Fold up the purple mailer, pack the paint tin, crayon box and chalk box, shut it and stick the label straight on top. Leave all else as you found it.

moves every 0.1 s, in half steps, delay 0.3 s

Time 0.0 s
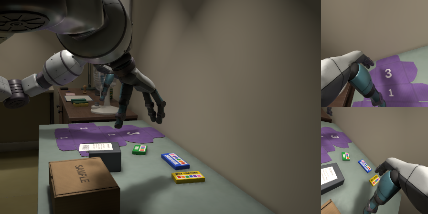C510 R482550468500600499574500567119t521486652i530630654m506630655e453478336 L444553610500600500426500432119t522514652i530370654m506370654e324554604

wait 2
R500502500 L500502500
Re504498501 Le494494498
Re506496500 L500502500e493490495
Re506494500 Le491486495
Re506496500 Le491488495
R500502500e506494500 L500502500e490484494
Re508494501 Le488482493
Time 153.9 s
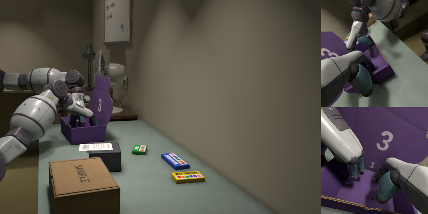C510 R410596592499599514594497533030t522532652i530580653m506586653e355598478 L394595620496600506451493587043t521471653i530407654m506407654e276545648

Lt500497500
hold
L502506505t500498500
Lt500498500m500500499
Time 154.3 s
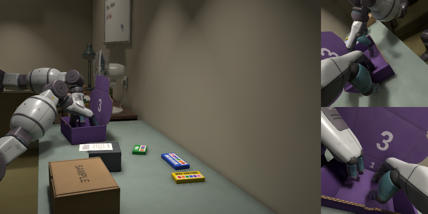C510 R410596592499599514594497533030t522532652i530580653m506586653e355598478 L394595620496600506451493587040t522467653i530407655m506406655e276545648

Lt500498500
hold
Lt499498500
hold
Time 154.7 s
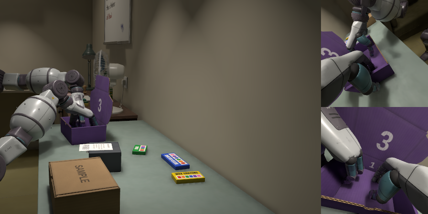C510 R410596592499599514594497533030t521532652i530580653m506586653e355598478 L393595620496600506451493587038t522464653i530407655m506406654e276545648

hold
Lt500498500
hold
L506506502
Lt501495499i500505500m500502500
Lt502484495i500513498m500506499
Lt503473490i500520496m500510498
Lt503473490
L507502498500500500500t503472489i499515496m501508498
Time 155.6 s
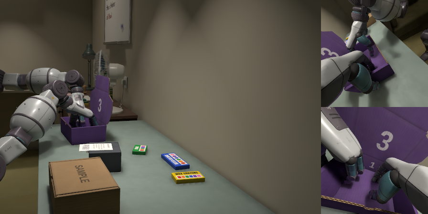C510 R410596592499599514594497533030t521532652i530580653m506586653e355598478 L393595620496600506451493587034t521462653i530408655m506407654e276545648

Lt503473490
hold
L508502497m500503499
hold
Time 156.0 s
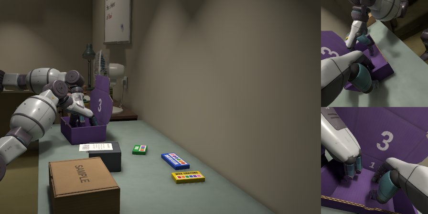C510 R409596592499599514594497533030t521532652i530580653m506586653e355598478 L393595621496600506451493587021t522457652i530416653m506415653e275545649

Li500511497
hold
hold
hold
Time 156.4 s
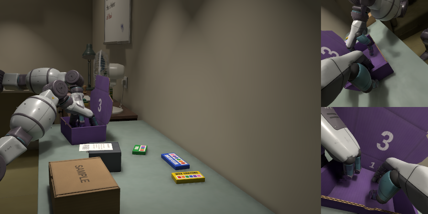C510 R409596592499599514594497533030t521532652i530580653m506586653e355598478 L393595621496600506451493587017t522455652i529419653m506417652e275545649

hold
hold
L508500497496500499500
L505498498493500497500t502475490
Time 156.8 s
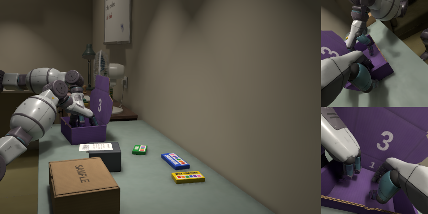C510 R409596592499599514594497533030t521532652i530580653m506586653e355598478 L393595622496600506451493587016t522455652i529419653m506417652e275545649

L505498498491500496500t502473490i500513497m500504500
L504496500491500496500e493498502
L504496500491502496500t503474489
L504494500491502495500t503473489i500513496m500505499
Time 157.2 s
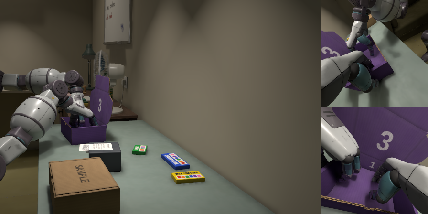C510 R409596592499599514594497533030t521532652i530580653m506586653e355598478 L393595622498600503451497587015t521454652i529419653m506418652e274546648

L505492498491500495500t503474489i500513496m500505499
L505492498491500495500t503474489
L505490498491502496500t503474489i500511496
R501544498 L505488498491502496500t504474489m500503499
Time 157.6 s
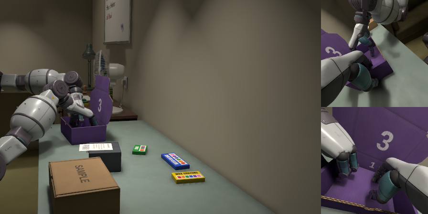C510 R410596592498599514594497533030t521532652i530580653m506585653e355598478 L392595623501600497451503587007t521450651i530424653m506422652e271546649

L504488500491502495500i500510497
L504486500491500495500t504474489i500511497m500504499
L503486499491500495500t504474489
L503486499491500496500i499513495m500505498
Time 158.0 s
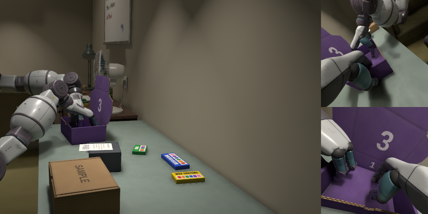C510 R410596592498599514594497533030t521532652i530580653m506585653e355598478 L392595623505600491451510587004t521449651i530425653m506423652e270548648

Lt504473489i499514495m500506498
L504488500
Lt504473488m500507497
Li500515495m500508497
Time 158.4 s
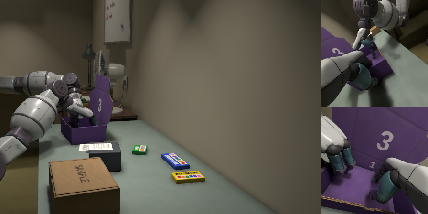C510 R409596592498599514594497533030t521532652i530580653m506585653e355598478 L391594623507599487451515586004t521448652i530424653m506423653e268549648

Lt504473488
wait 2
L505488498502502501500
L508490497506502502500
L508492497509502504500
L506494496509500504500
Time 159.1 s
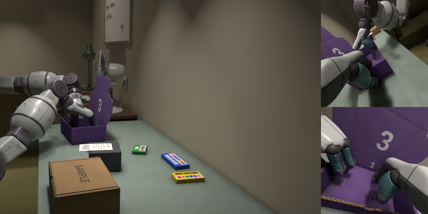C510 R409596592498599514594497533030t521532652i530580653m506585653e355598478 L391594623506599488451514586004t521448652i530424654m505423653e269549648

L506496496509500505500
L506498496509500505500
L508500497509502505500
L506502496509502505500
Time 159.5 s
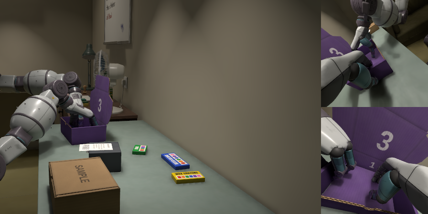C510 R409596592498599514594497533030t521532652i530580653m506585653e355598478 L391594623503600495451506587004t521448652i530425654m505424653e270547648

L506504496509500505500
L506506496509500504500
hold
hold
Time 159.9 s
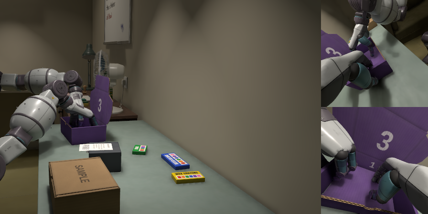C510 R409596592499599514594497533030t521533652i530580653m506585653e355598478 L392594623500600501451499587003t521448652i530425654m505424653e272545649

L507506498501502503500t505472487m501508496
hold
hold
hold
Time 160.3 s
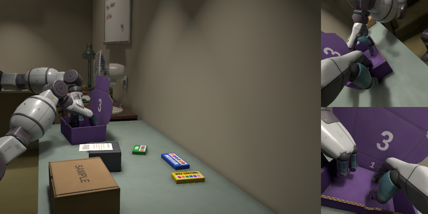C510 R409596592499599514594497533029t521533652i530580653m506585653e355598478 L392594623499600504452496587003t521449652i530425654m506424652e273544649

L504510500
L504512500
L504516500
L504520500
L504524500499500502500
R504546501 L504526501
Rt501505500i500501500 Li499516494m500505499
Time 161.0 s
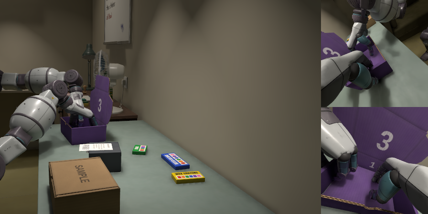C510 R409596592499599514594497533029t521533652i530580653m506585653e355598478 L392594623499600504452496588003t521449652i530425653m506425652e273545649

hold
Rt501504500 L504526500
hold
Rt501505500
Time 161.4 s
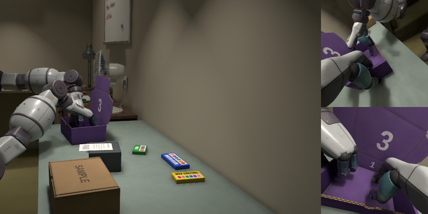C510 R409596592499599514594497533029t521533652i530580653m506585653e355598478 L392595623499600504452496588003t521448652i530425653m506424652e273545649

Ri500499500
L507508505499500502500
hold
hold
hold
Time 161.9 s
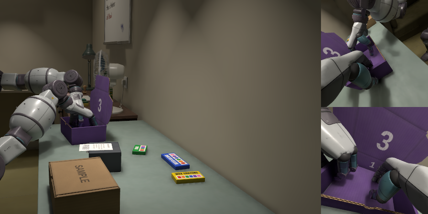C510 R409596592499599514594497533029t521533652i530580653m506585653e355598478 L392594623499600504452496587003t521448652i530425653m506424653e273545649

L506506502
hold
hold
hold
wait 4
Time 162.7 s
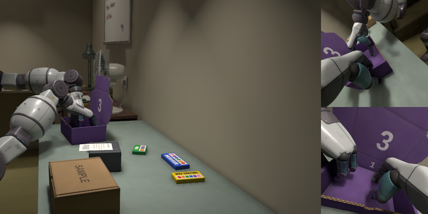C510 R409596592498599514594497533029t521533652i530580654m506585653e355598478 L392594623499600504452496587005t521449653i530424654m506424653e273545649

hold
Lt502484494i499509497m500504499
Rt501504500i500501501m499498501 Lt500499500i500501500m500501500
Lt500501500i500499500m500499500
Ri500501500 L505506504
Rt501503500 Lt500500499i500499500m500499500
Rt501502500i500501500m500499501 Li500499500m500499500
Lt500504500i500496500m500495500
Rt501503500 Lt500514500i500490500m500489500
Rm500499501 Lt500518501i500489501m500489501
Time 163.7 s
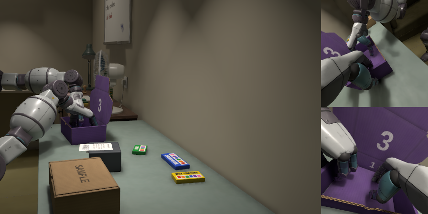C510 R409596592498599514594497533030t521533652i530581654m506585653e355598478 L392594623499600504452496588008t521451652i530422654m506422653e273545649

Rt501504500i500499500 Lt500513500m500493501
Lt500506500i500498500m500499501
Li500501500
L504510501i500502500m500502500
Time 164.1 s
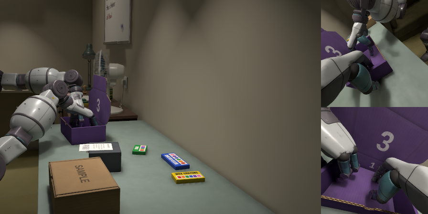C510 R409596592498599514594497533030t521532652i530582654m506584653e355598478 L392594623499600504452496587035t521467653i530412655m506411654e273545649

L504518500i500503500m500503500
L504520500m500503500
Rt501503500i500501500 L504512500i500503500m500503500
L504506501
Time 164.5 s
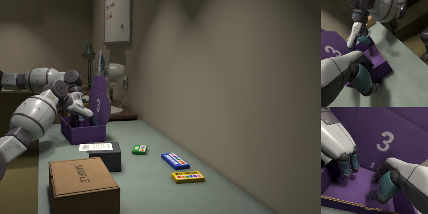C510 R409596592498599514594497533030t521533652i530581654m506585653e355598478 L392596623499600504452496587034t521468653i530413655m506413654e273545649

hold
Rt501504500
Rt501505500i500499500
Li499501500
Rm500498501
hold
R503536499t501502500i500502500m500501501 L505498504t500505500i500496500m500496500
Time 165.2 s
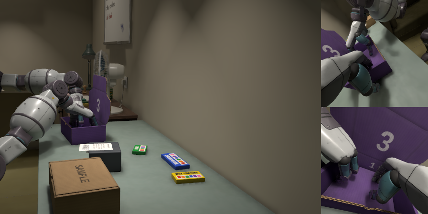C510 R409596592498599514594497533030t521533652i530581654m506585653e355598478 L392596622499600504452496587032t521468653i529416655m506416654e273546648

R503514499501500498500t500488503i500516502m499514503 L505478504t500508500i500491500m500492500
R501480496503500497500t500471502i500532502m499523503 L506452502t500509500i500491500m500492500
R498436493504500495500t500468501i500535500m500529502 L504424501
R491404486504498495500t500472499m500522500e526486516 L497410501
R482398474502492494500t500486498m500515498e534484507 L489408511m500499500
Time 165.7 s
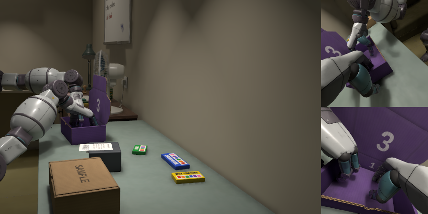C510 R410595592499599514594496533053t521523654i530596656m506596656e355598478 L392591623498600504452496587045t521475653i529409655m506409654e273544650

R486410458502490494500t500493499m500508499e531488491 L478420524496500499500
R499424442500490494500 L463430539494500498500
R518448426499492497500 L445440543495502496500e447472527
R537476416497496501500 L435442539500504494500
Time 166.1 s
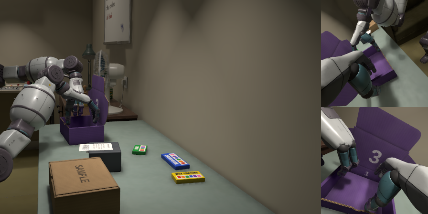C510 R407574586503599517593491537102t521497653i530620655m506619655e361596480 L390572625499600503452497588050t521477653i529407655m506407654e272536654

R553496409496500500500 L429444533503506493500
R559504409496502500500 L426444529503506493500
R562506412 L426444529503506493500
R566506418495500502500 L428446530503506493500
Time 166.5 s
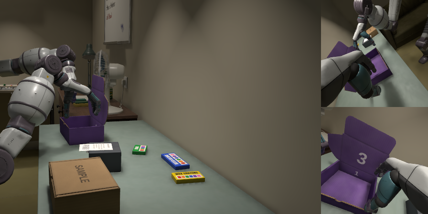C510 R415567569504599516591490540104t521495653i530620655m506620655e366594468 L377558633504600503454500589050t521477653i529407655m506407654e259531659

R573506428e522480438 L434452526502506494500
R584506438496502500500 L449464521503506497500
R595506449496502500500 L469478514501504498500
R600506457496502500500 L486492508
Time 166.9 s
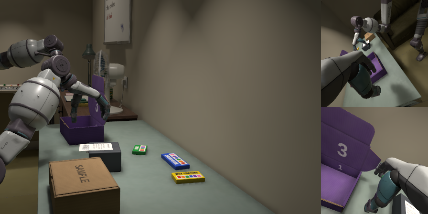C510 R429568552502599513591492540104t521495653i530620655m506620655e369591453 L362546640511599505458500591050t521477653i529407655m506407654e243526662

R602508464496502500500
R599506466
R599504466496502499500
R600504464
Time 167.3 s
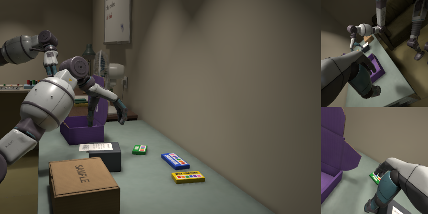C510 R450569542501599510592495539104t521495653i530620655m506620655e377585448 L358543641512599506459500591050t521477653i529407655m506407654e239524663

R599506466496502499500
R600506464
R599506466498500499500
R601506466496500499500
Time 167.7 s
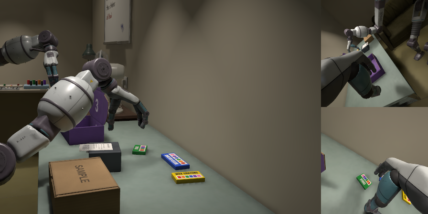C510 R472570535501600507592496539104t521495653i530620655m506620655e385579446 L358543641512599506459500591050t521477653i529407655m506407654e240524663

R601506466496502499500
R599506466496502499500
R597514467496502499500
R594528468496502499500
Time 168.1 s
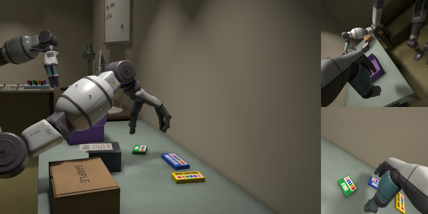C510 R493571527500600505592498539104t521495653i530620655m506620655e394572447 L358543641512599506459500591050t521477653i529407655m506407654e240524663

R574552475496502499500
R544580487496500499500
R519590496496500499500
R504578500
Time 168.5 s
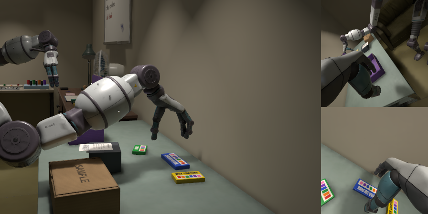C510 R513576520500600503593499538104t521495653i530620655m506620655e401565449 L358543641512599506459500591050t521477653i529407655m506407654e240524663

R499554502
R497528501498502499500
hold
hold
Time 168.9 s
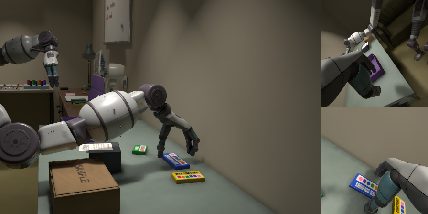C510 R515592520500600501593500538104t521495653i530620655m506620655e398568450 L358543641512599505459500591050t521477653i529407655m506407654e240524663

hold
hold
L500498500
L496496499
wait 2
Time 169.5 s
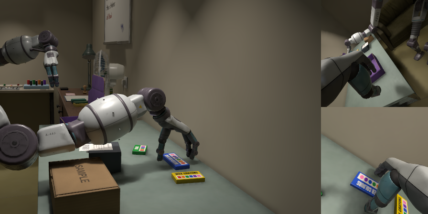C510 R515593520500600500593500537104t521495653i530620655m506620655e398569450 L358543641512599505459500591050t521477653i529407655m506407654e240524663

hold
Rt500502500i500499500
R499496502500498500500t500506500i500496500m500496500
R500492506t500509500i500493500m500493500
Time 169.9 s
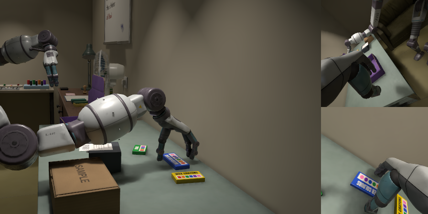C510 R515593520500600500593500537104t521495653i530620655m506620655e398569450 L357543641512599505459500591050t521477653i529407655m506407654e239524663

R502490507t500511500i500490500m500490500
R500498504t500506500i500495500m500490500
R499508502t500505500i500495500m500495500 L500500500
R500514500t500502500i500499500m500500499
R500512500t500508500i500495500m500499499
